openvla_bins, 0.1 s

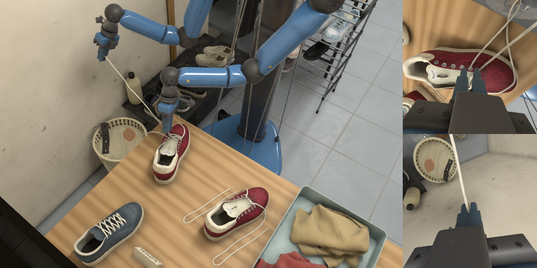R -440 -338 1537, -41 65 64, -60 34 -73, 5. L -138 -22 1403, -10 85 52, 34 -46 82, 12. Base. Camera 2039, 2 -59 -81

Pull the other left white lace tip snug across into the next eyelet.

128 128 128 128 128 128 0 128 128 128 127 129 128 33 128 128 128
